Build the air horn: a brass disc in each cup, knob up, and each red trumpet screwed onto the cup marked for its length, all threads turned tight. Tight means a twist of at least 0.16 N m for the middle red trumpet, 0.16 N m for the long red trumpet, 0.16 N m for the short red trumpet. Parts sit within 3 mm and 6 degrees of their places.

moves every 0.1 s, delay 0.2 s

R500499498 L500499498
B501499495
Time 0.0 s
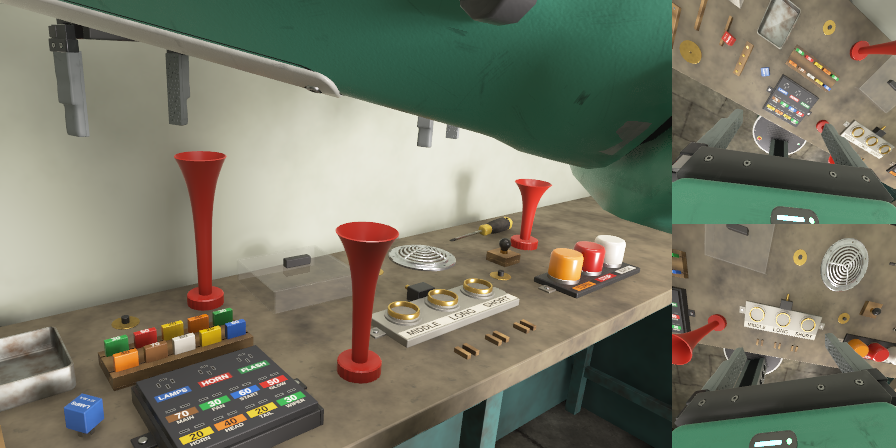C518 R544533465500600500551500586110e634492483 L450522388500600500552500586110e451480296

B505496483
B509493468
B513489454
B515486442
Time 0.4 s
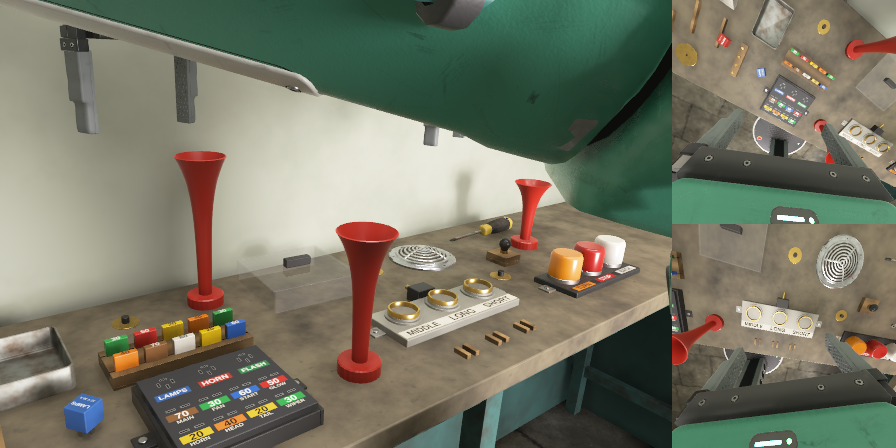C518 R548532468500600500554500584110e637492483 L452522394500600501555499584110e451480300

B517484434
R502499499 B518484432
B518485432
B516486438
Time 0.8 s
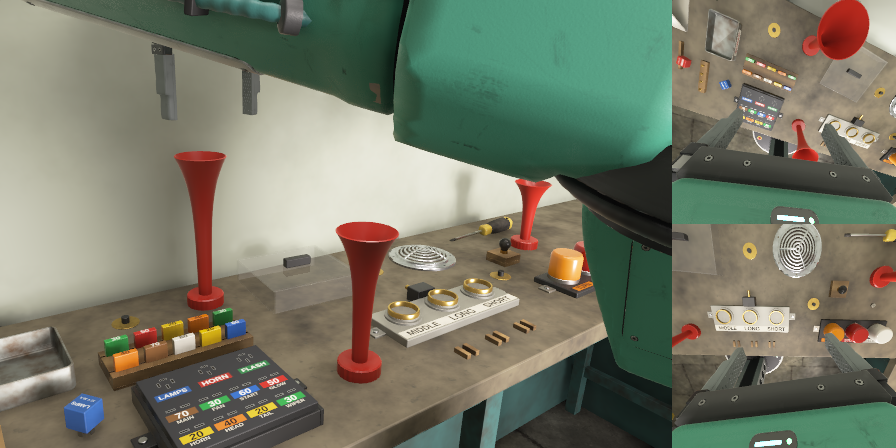C518 R573533484500600500569500573110e661492482 L465522428500600500569500572110e446480332

B514488447
B511491460
B507494474
hold
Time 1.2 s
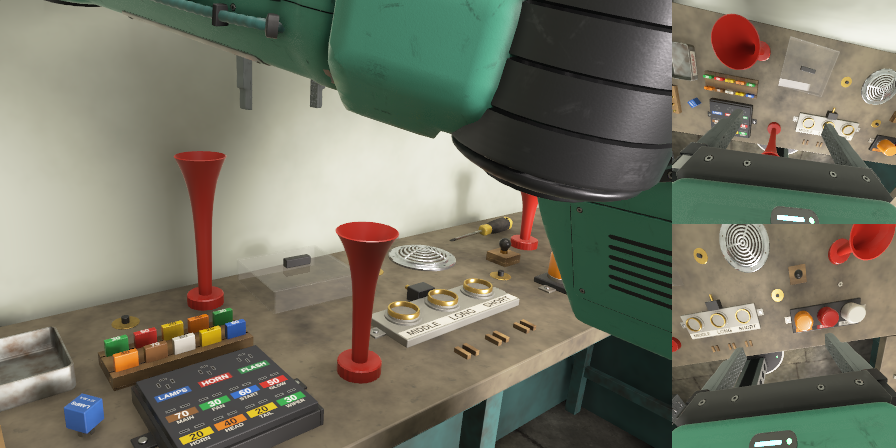C518 R599533494499600500580501560110e687492476 L483522458500600500581500559110e448480369

hold
hold
hold
hold
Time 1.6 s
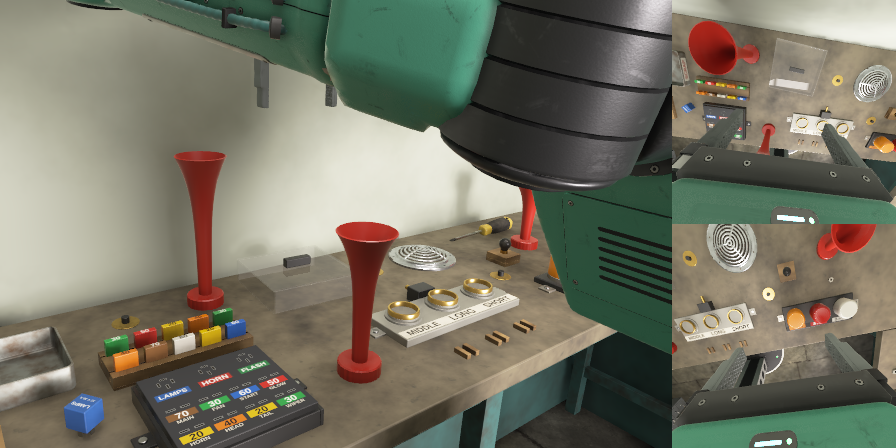C518 R604533495499600500582500557110e693492474 L487522462500600500582500557110e450480378

hold
hold
hold
L498500497500500500460
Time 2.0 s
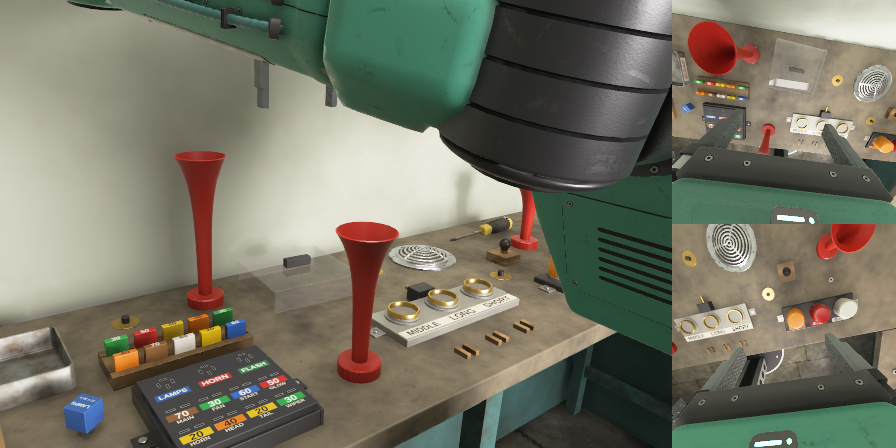C518 R604533495499600500582500557110e693492474 L487522463500600500582500557110e450480378

L493505493500500500460
L486511487500500500460
L477518479500500500460
L469523472500499500460
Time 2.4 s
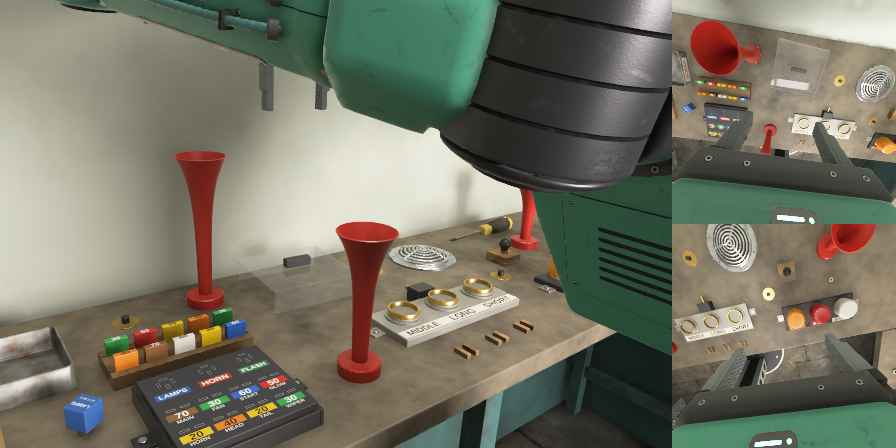C518 R604533495499600500582500557110e693492474 L485524461500600500582500557072e449481377

L465526469
L465527469
L465528469500499500500
L465528469500498500500
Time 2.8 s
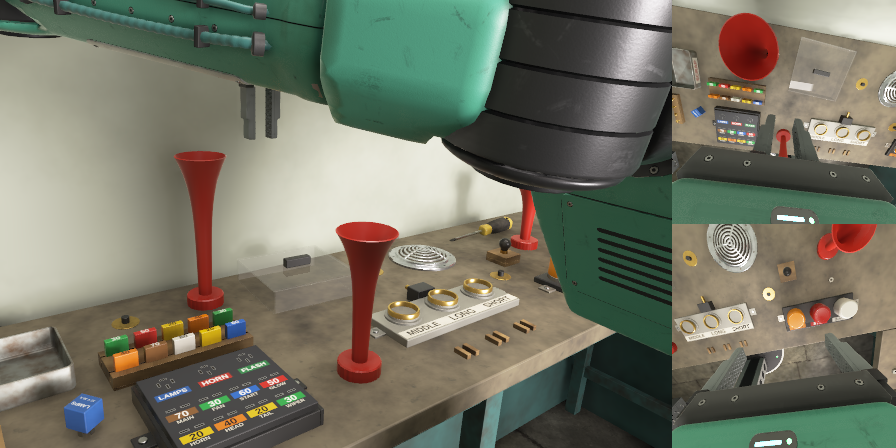C518 R603533495500600500582500557110e693492474 L472534449500600500582500558025e441487364

L465527471e487511465
L464528472500499500500
L463529474500499500500
L463530476500498500500
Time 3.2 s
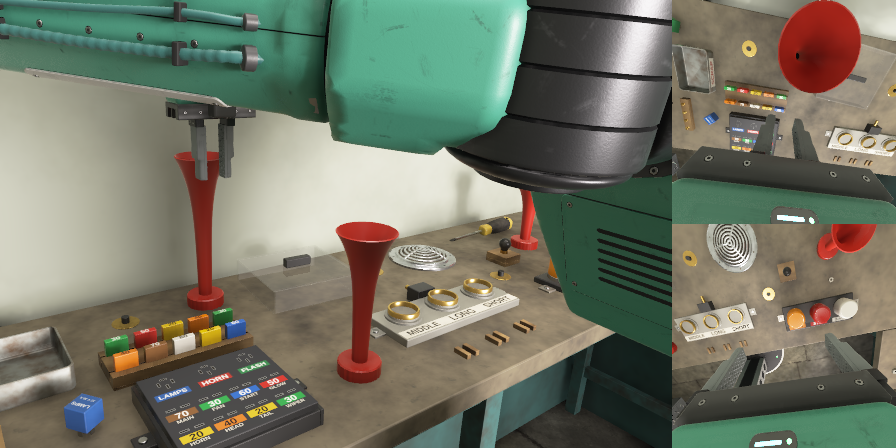C518 R604533495500600500582500557110e693492474 L457547436500600500581500559025e434493348

L463532482
L464535488500499500500
L467539498500499500500
L471540507500498500500
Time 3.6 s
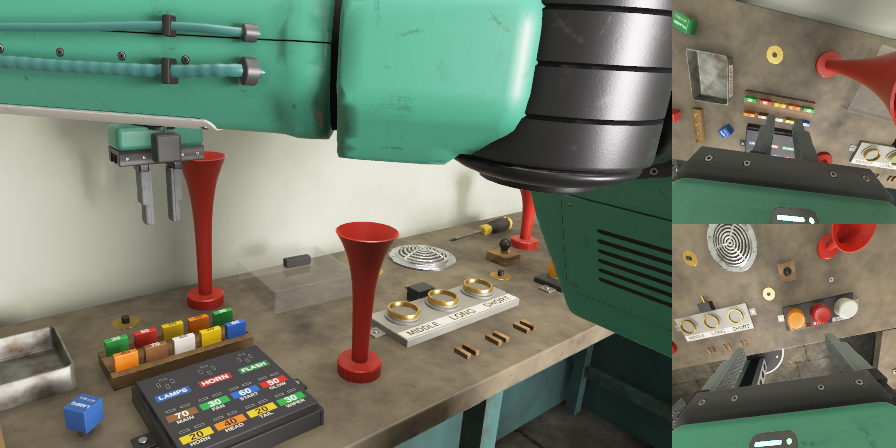C518 R603533495500600500582500557110e693492474 L441561426500600500580500561025e431499335

L476540514
L481538519
L486534519501499501500e506513525
L490530517
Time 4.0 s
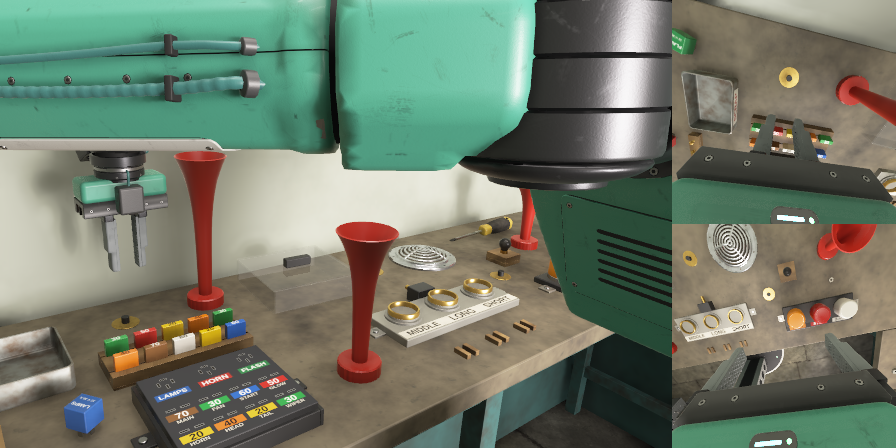C518 R603533495500600500582500557110e693492474 L429579430501600499578500562025e432507337

L493524514
L496520510
L498516506
L499511502
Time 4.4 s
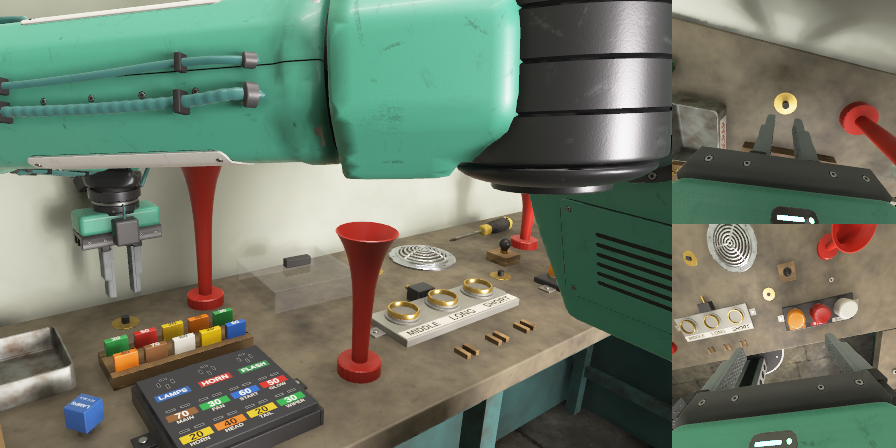C518 R603533495500600500582500557110e693492474 L424592436500600500578500563025e434512346

L500505500
hold
hold
hold
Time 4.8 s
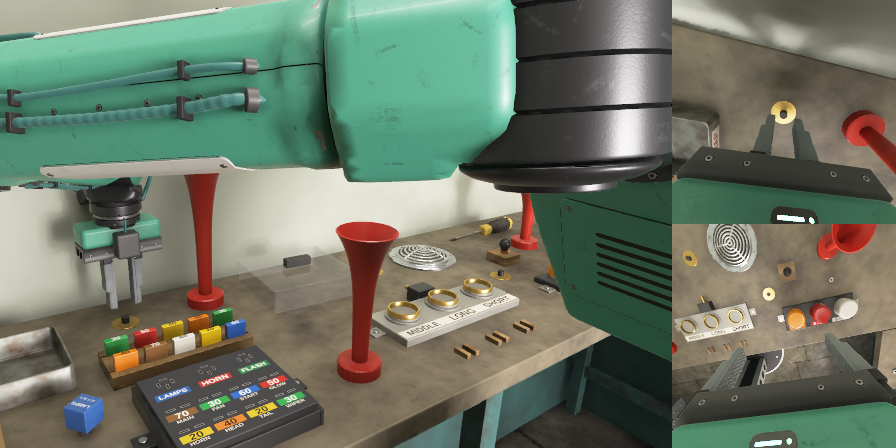C518 R603533495500600500582500557110e693492474 L424596438500600500578500563025e435515349

L500499499
hold
L500498498
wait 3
L501504500
L501508500
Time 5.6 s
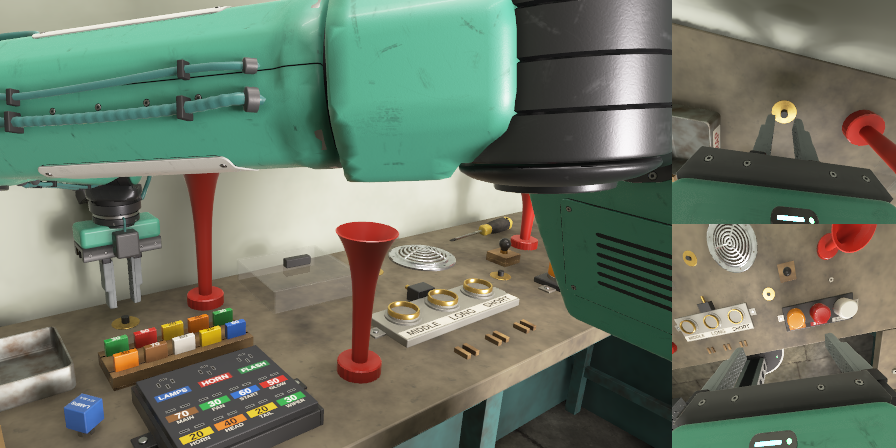C518 R603533495500600500582500557110e693492474 L424596437500600500578500563025e435515348

L500511499
L500512498
L500512498
L500509499
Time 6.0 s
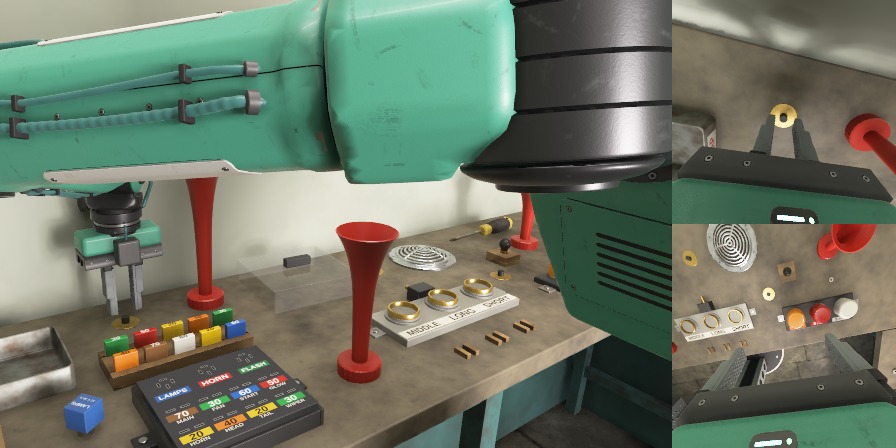C518 R603533495500600500582500557110e693492474 L424600438500600500578500563025e435516349

L500507499
L500505499
hold
L501501499500500500475
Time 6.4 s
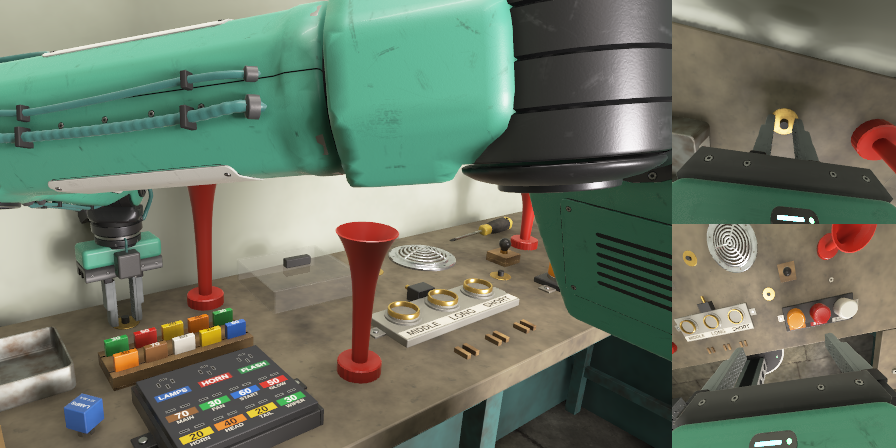C518 R603533495500600500582500557110e693492474 L423604438500600500578500563025e436519350

hold
hold
hold
hold
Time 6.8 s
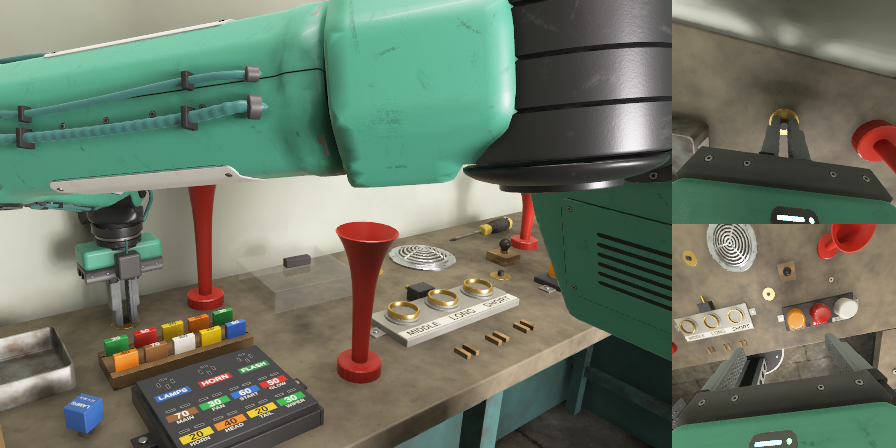C518 R604533495500600500582500557110e693492474 L424604438500600500578500563011e436519350

hold
L501493498
L502484496
L504473491
L507466485
L515462479
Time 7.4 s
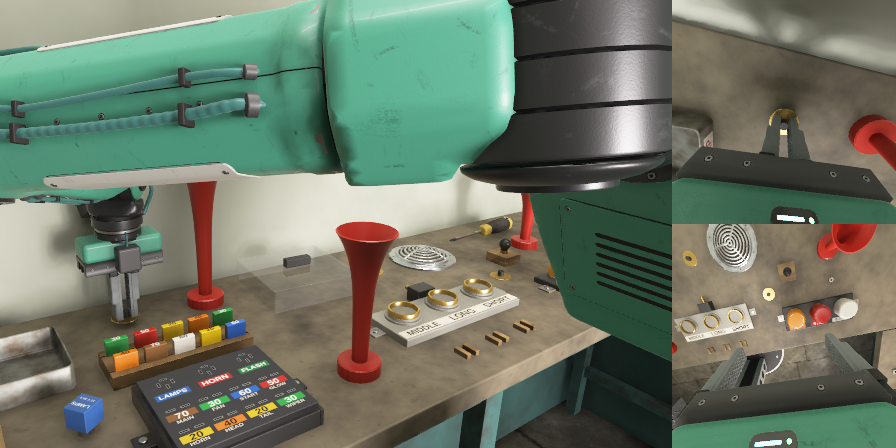C518 R603533495500600500582500557110e693492474 L424600437500600500578500563011e435518349

L523462475
L533467476
L542473481e497488487
L549482491e500491502
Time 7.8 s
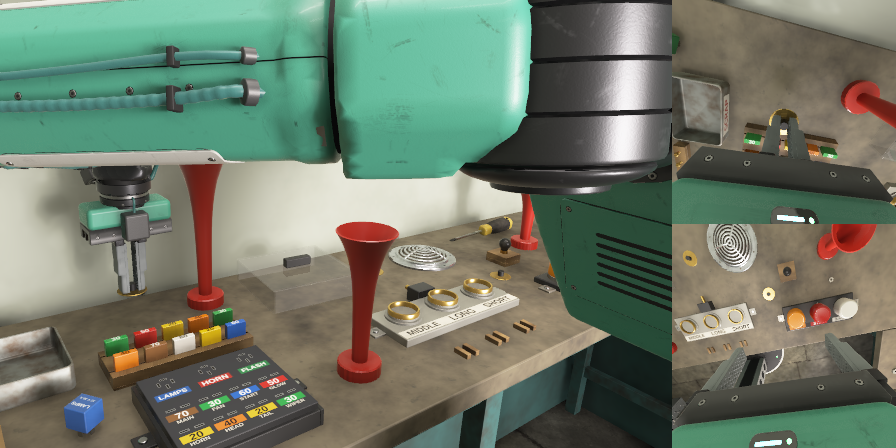C518 R603533495500600500582500557110e693492474 L432584428499600501578500563011e432510338

L553490499499501499500e502495513
L555496505
L554497509500501500500
L554499510
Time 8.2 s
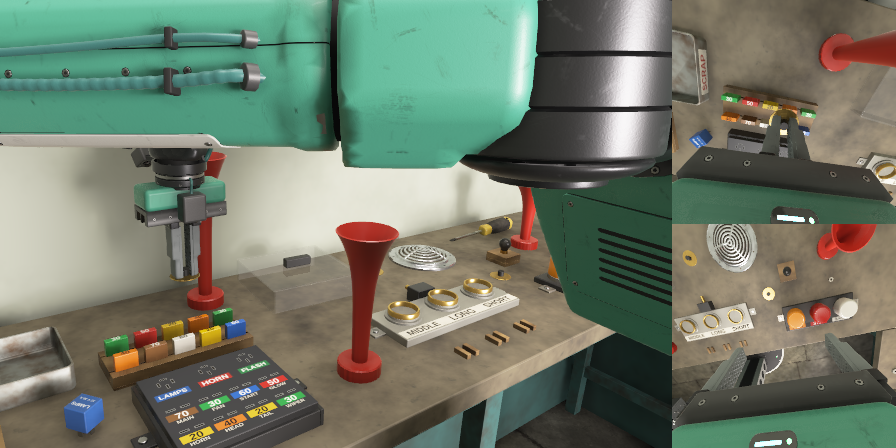C518 R604533495500600500582500557110e693492474 L454578426500600500578500562011e432506336

L554500510
L553500510
L553499510
L554499509e516503538
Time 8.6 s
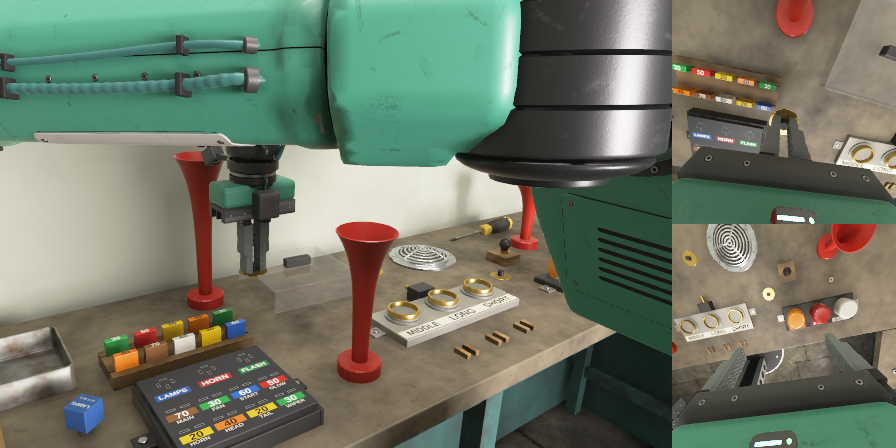C518 R603533495500600500582500557110e693492474 L477577432500600500579500562011e434508349

L554500508e518503538
L554502508500501500500e521503540
L552505508
L550509508
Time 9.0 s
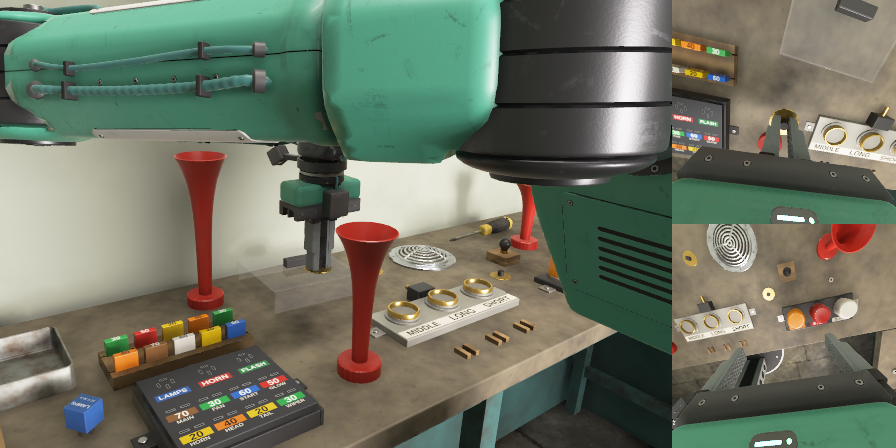C518 R604533495500600500582500557110e693492474 L500578438500600500579500562011e440509365

L546513507
L540516506
L533516505
L524517504
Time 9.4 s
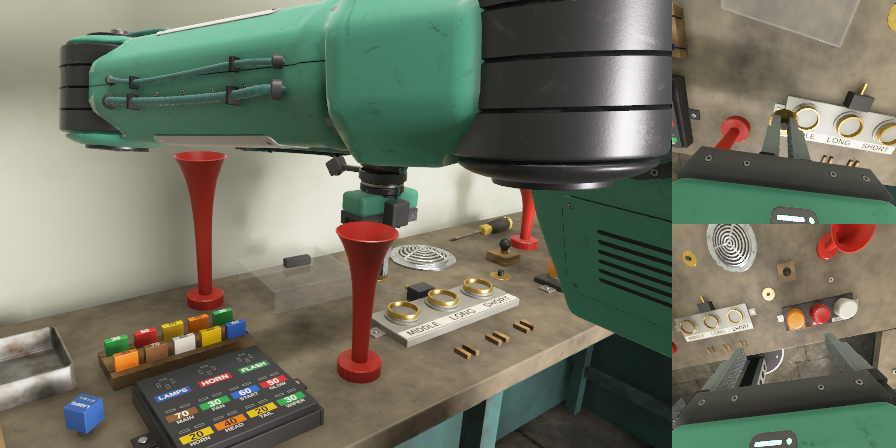C518 R604533495500600500582500557110e693492474 L521583443500600499579501561011e450513382

L516516502
L509514501
L504510500
L501505499
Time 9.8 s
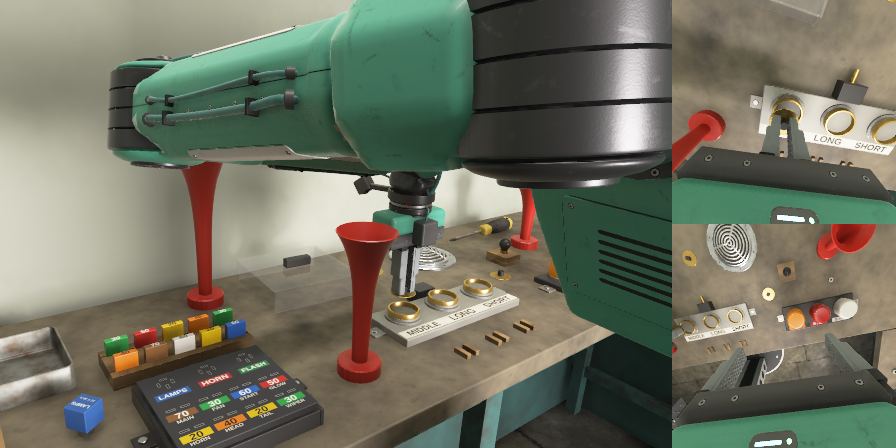C518 R604533495500600500582500557110e693492474 L531590445500600499579500561011e458518390

hold
L500499499
hold
L500500498
L500501499
L500503499
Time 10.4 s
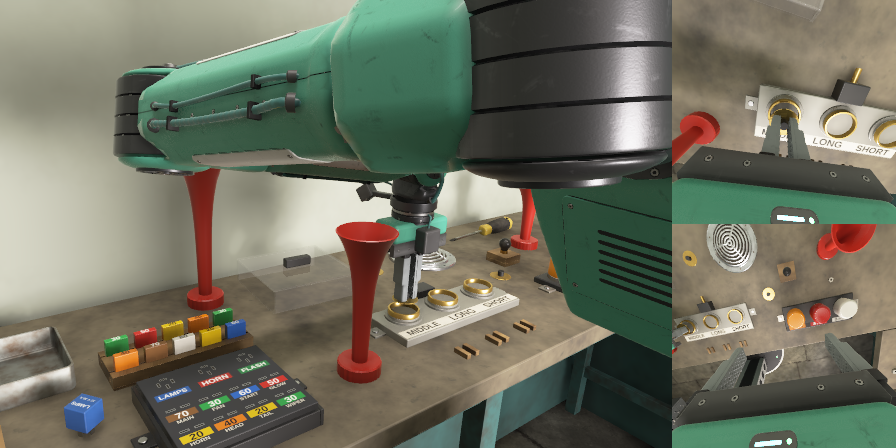C518 R604533495500600500582500557110e693492474 L532592445500600500579500561011e459520390

L500504499
L499505499
L499505499
L500505499
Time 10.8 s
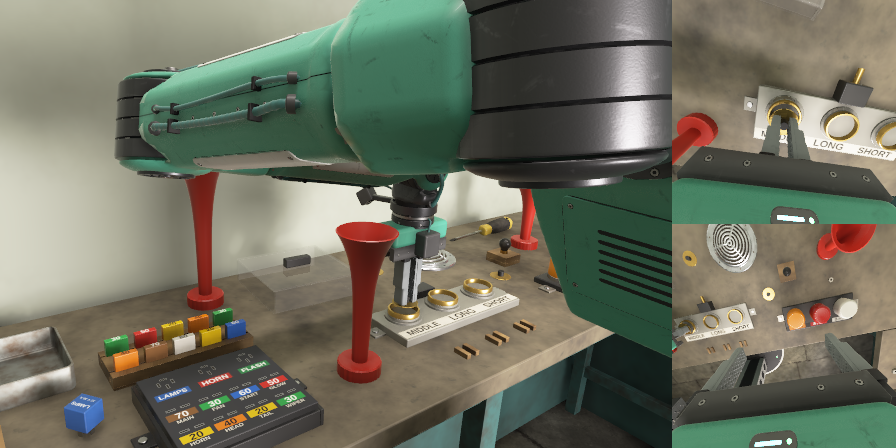C518 R604533495500600500582500557110e693492474 L532594445500600500579500561011e459521390

L500504499
L500504499
L500504499
L500504499
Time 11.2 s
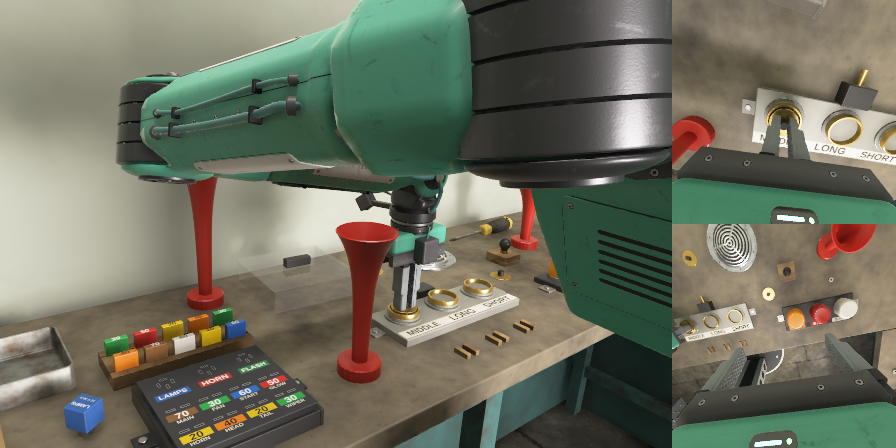C518 R604533495500600500582500557110e693492474 L532596445500600500579500561011e460522390

hold
L500501498
hold
hold
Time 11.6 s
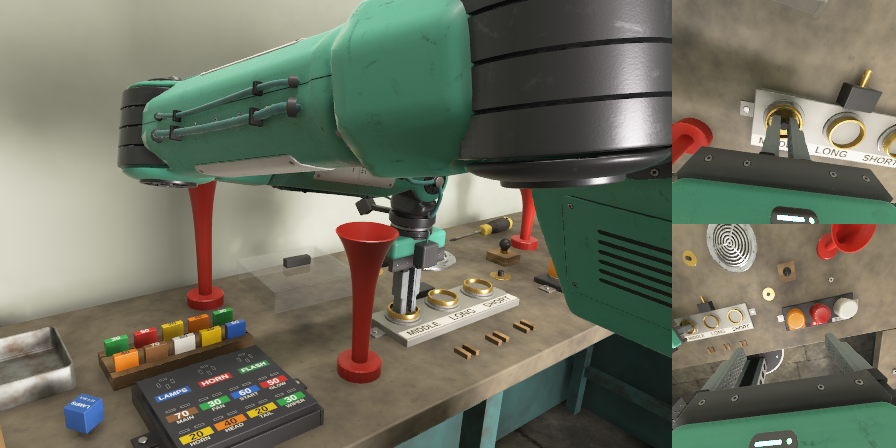C518 R604533495500600500582500557110e693492474 L532598445500600500579500561011e460523390

hold
L499499499500500500510
L499499499500500500505
L500499499
hold
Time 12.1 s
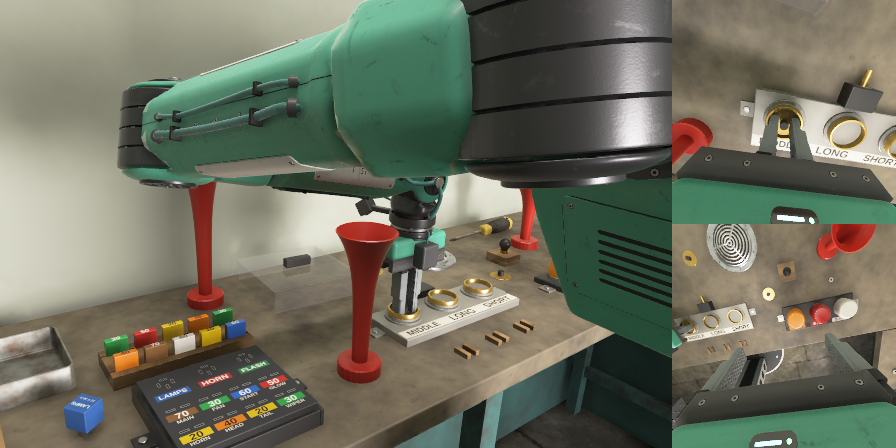C518 R604533495500600500582500557110e693492474 L532598445500600500579500561018e460523390

hold
hold
R499503499500500500460 L498494499
R497510500500500500460 L495484500
R494518500500499500460 L487472501501500500509
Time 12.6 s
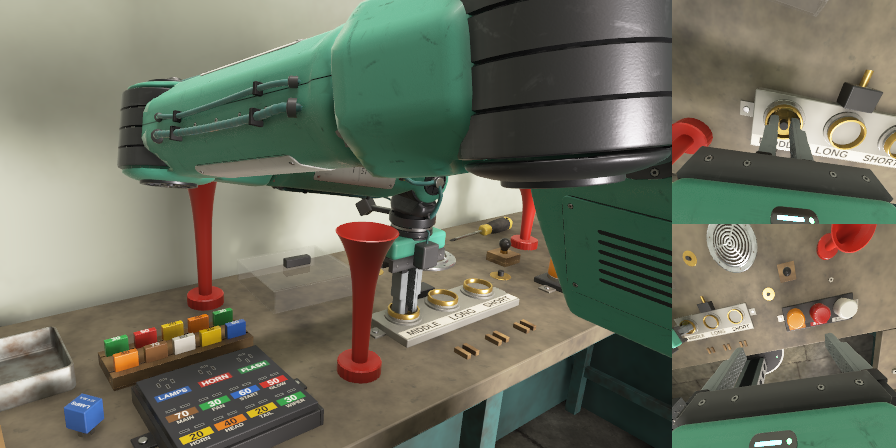C518 R604533495499600500582500557109e693492474 L532598445500600499579500561016e460523390

R492524500500498500460 L477463502
R491528501500498500467 L469459504
R490531501501497500500 L465459505500499500500
R490533502501496500500e489505508 L463460505
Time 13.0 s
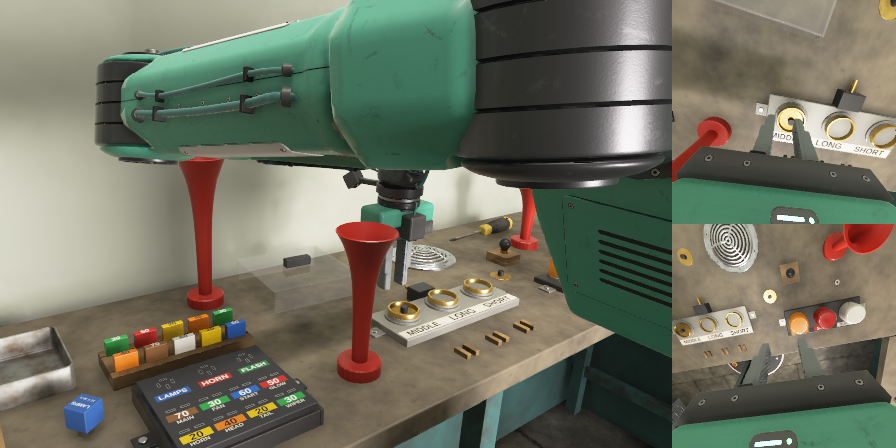C518 R601542496500600500581501558028e692494475 L524585446500600501579500561025e456517388

R490535502500495500500e490505508 L461460505500499500500
R490535502500495500500e487505509 L459462506500499500500
R489534502500495500500e485508510 L459463506500499500500
R490533502500496500500 L459464506500499500500
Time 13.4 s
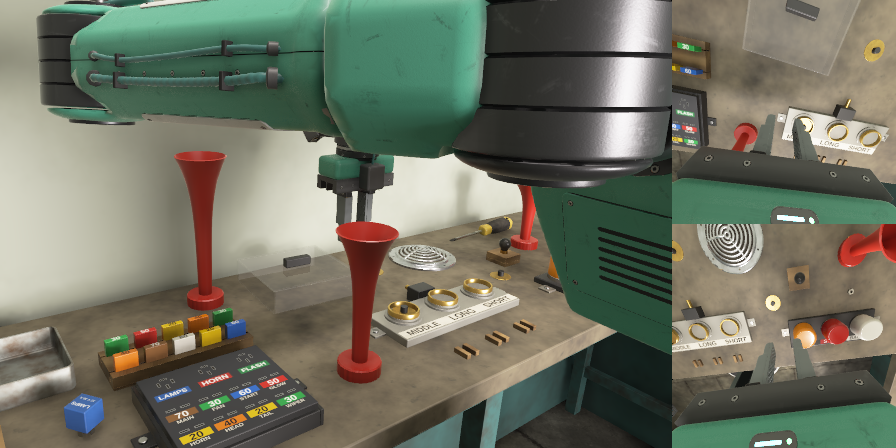C518 R596558497500600500577500563025e688496478 L508568448500600501578500562025e448506379

R490535502501496500500 L460464506500499500500
R490535502501495500500 L461465505500499500500
R491534502500495500500 L461466505501499500500
R492531501500496500500 L461468505
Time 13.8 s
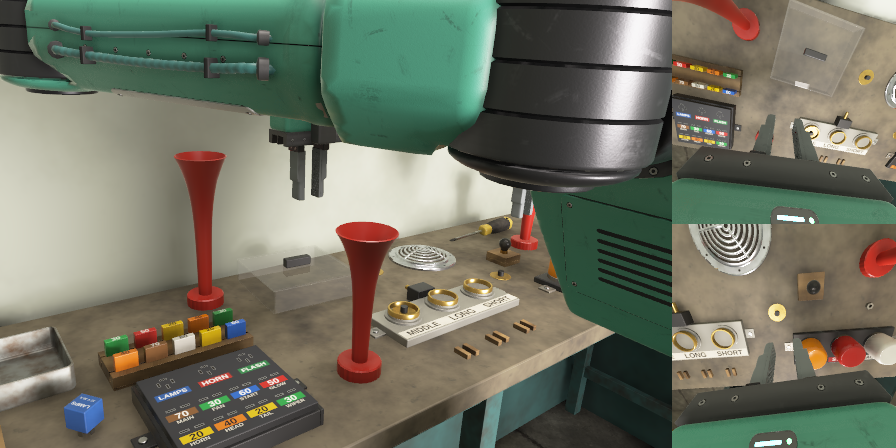C518 R592573499500600500573500568025e682500482 L490553451500600501577499563025e443498371

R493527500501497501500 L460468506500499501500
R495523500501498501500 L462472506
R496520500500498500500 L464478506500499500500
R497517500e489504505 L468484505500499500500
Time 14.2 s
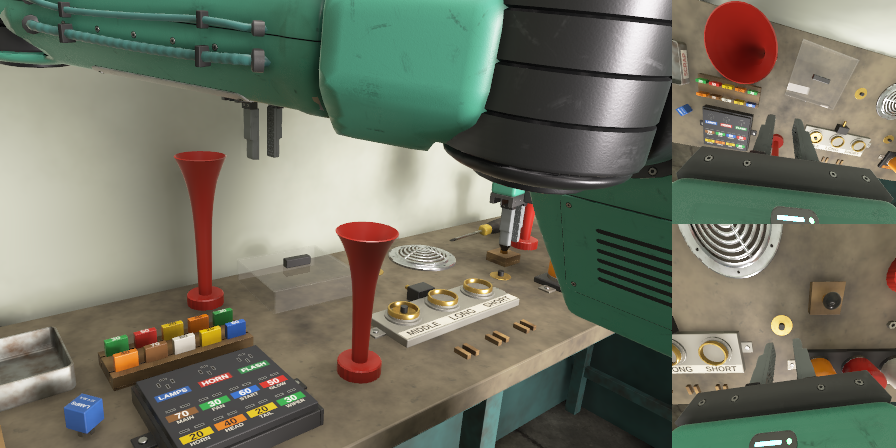C518 R588586499500600500569500572025e677505484 L473539453500600501576499564025e441492366

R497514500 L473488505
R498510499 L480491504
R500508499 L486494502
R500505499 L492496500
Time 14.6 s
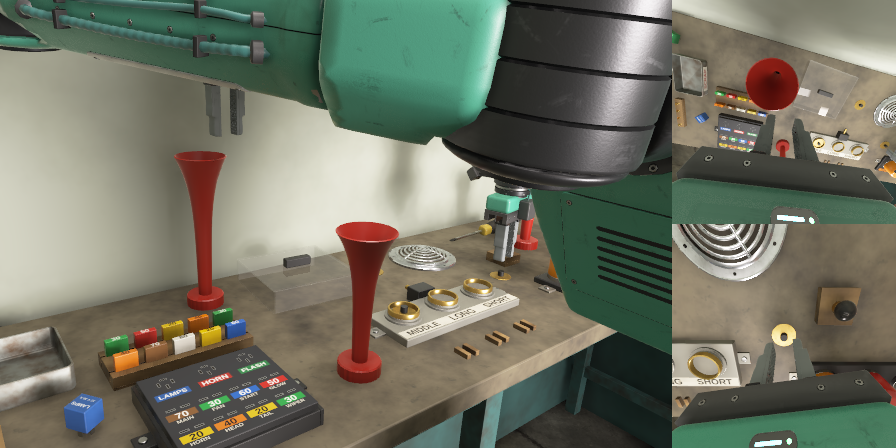C518 R587594500500600500568500573025e673507486 L459532455501600501576499565025e440489364

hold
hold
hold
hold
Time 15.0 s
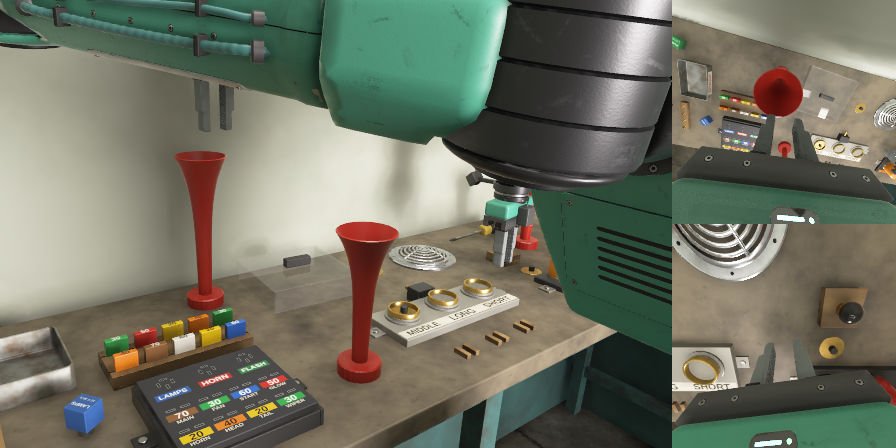C518 R587596500500600500568500573025e673509486 L456531456500600501576499565025e440489364

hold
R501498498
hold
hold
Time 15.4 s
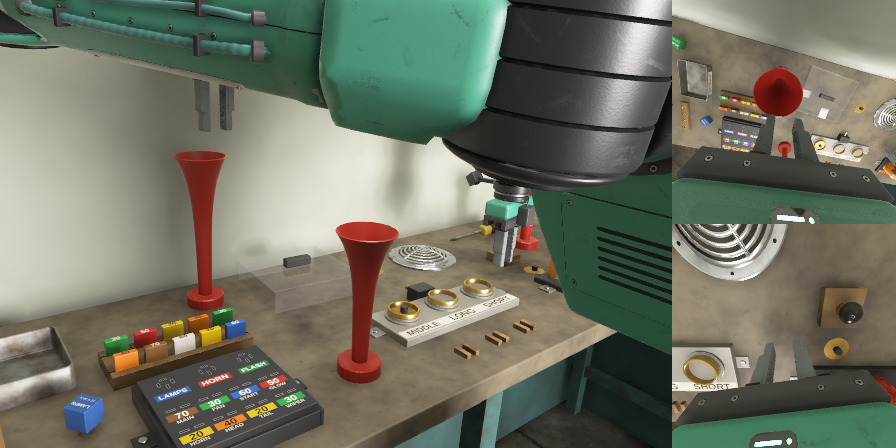C518 R587596500500600500568500573025e673509486 L456531456500600501576499565025e440489364

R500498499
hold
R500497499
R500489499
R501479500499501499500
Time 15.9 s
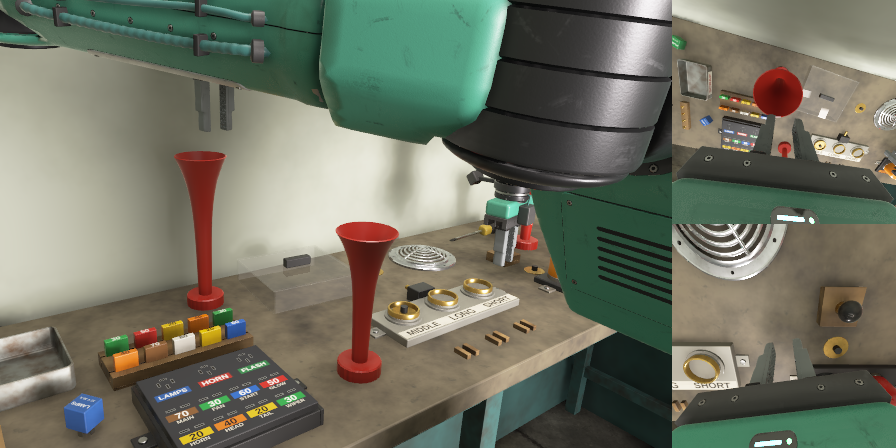C518 R587596500500600500568500573025e673509486 L456531456500600501576499565025e440489364

R502472504498503498500
R505470508498505498500
R511474513497506497500
R519479517496506496500 L500499499
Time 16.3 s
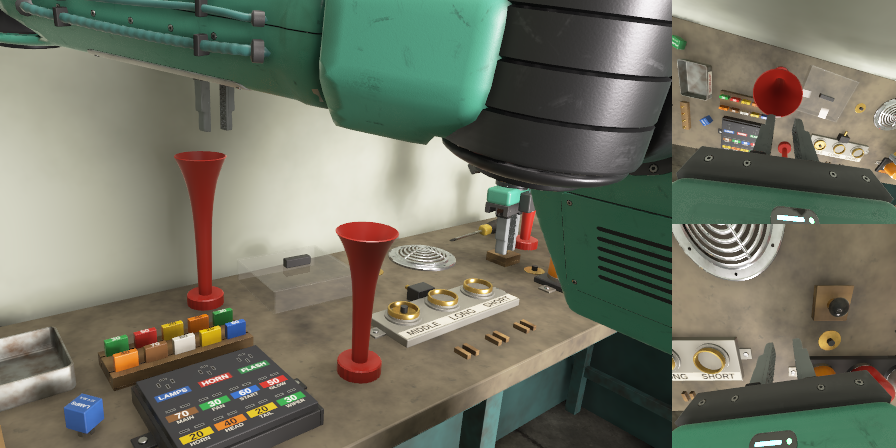C518 R588588501502600498569500572025e674506485 L456531456500600501576499565025e440489364

R529491516495507496500
R537504510495508496500
R534517503495507496500
R525524499496506496500e503505498
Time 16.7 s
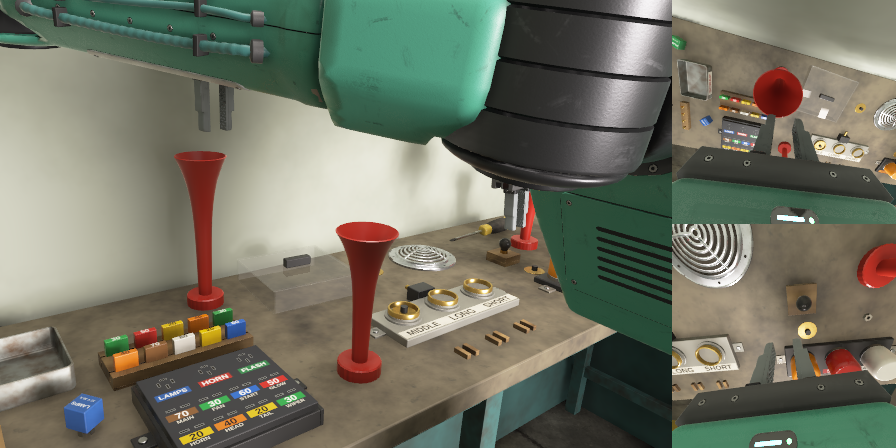C518 R595580508506600492576500565025e678503484 L456531456500600501576499565025e440489364

R514525498497505497500e496506502
R507523499498503498500e495505503
R503517499
R501510499
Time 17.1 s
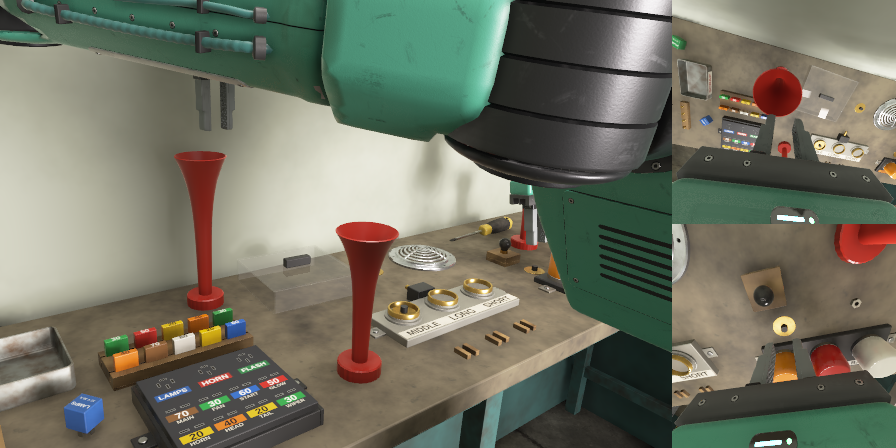C518 R606590509510598485582500557025e681505482 L457531456500600501576499565025e440489364

R500504498
R500501498
hold
hold
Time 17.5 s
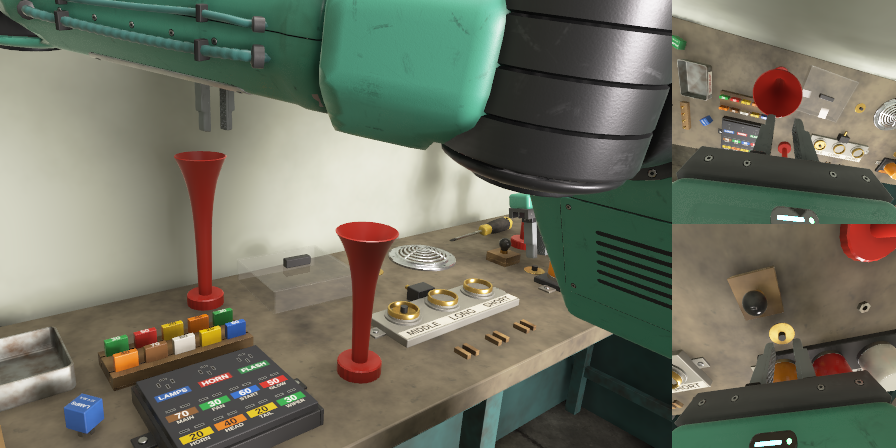C518 R607595509511598484582500557025e680507482 L456531456500600501576499565025e440489364

R499503499
R499507499
R500509498
R500510498
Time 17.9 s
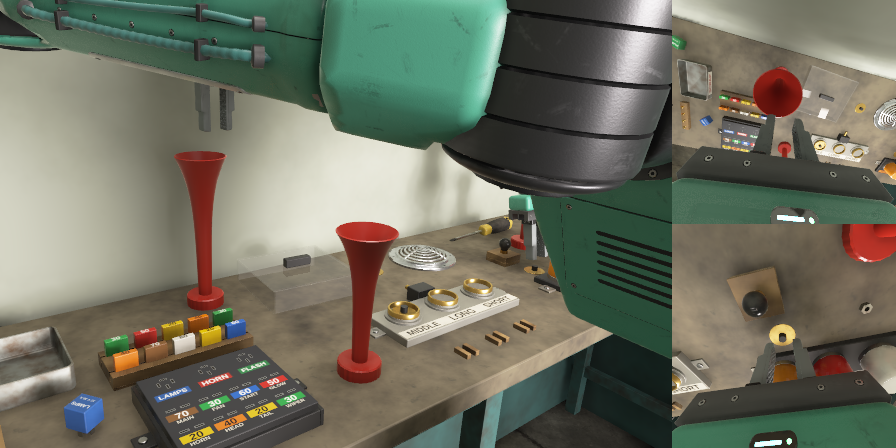C518 R607597509511598484582500557025e680507483 L456531456500600501576499565025e440489364

R499509498
R499508498
R500506498
R500504499
